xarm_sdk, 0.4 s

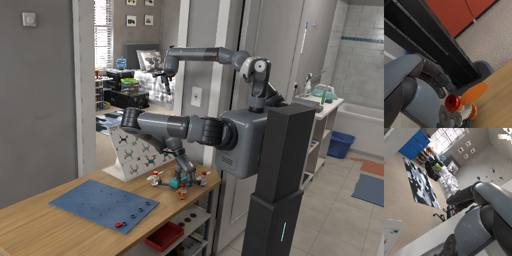R 686 -26 470, 24 -36 -90, 86 -36 37, 96, tips 17 -13 122, 29 106 123, 6 107 125, -18 107 121. L 314 122 88, 3 1 -100, 98 18 3, 33, tips 17 -22 123, 26 -72 124, 6 -72 124, -13 -40 66. Base. Camera -689 1024 828, 70 -64 -32, -65 -75 8
right.set_servo_cartesian([685.5, -26.1, 470.3, 157.9, 12.7, 62.4])
right.set_gripper_position(850)
right.move_thumb(16.9, -12.7, 121.9)
right.move_index(29.1, 106.0, 123.5)
right.move_middle(5.6, 107.0, 124.6)
right.move_ring(-18.0, 106.8, 121.1)
left.set_servo_cartesian([313.9, 122.2, 88.3, 178.5, -0.1, 100.4])
left.set_gripper_position(294)
left.move_thumb(16.5, -22.0, 123.5)
left.move_index(25.8, -71.7, 124.4)
left.move_middle(5.6, -71.7, 124.3)
left.move_ring(-13.1, -39.8, 66.3)
base.move(0.0, 0.0, 0.0)

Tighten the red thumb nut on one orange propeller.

right.set_servo_cartesian([685.2, -26.5, 469.9, 157.8, 12.7, 62.4])
right.move_thumb(16.8, -12.7, 121.9)
right.move_index(29.1, 105.9, 123.5)
left.set_servo_cartesian([312.5, 121.5, 87.7, 178.6, 1.3, 148.6])
left.set_gripper_position(298)
left.move_thumb(16.7, -21.6, 123.5)
left.move_index(25.4, -71.7, 124.4)
left.move_middle(5.6, -71.8, 124.1)
left.move_ring(-13.3, -40.0, 65.6)
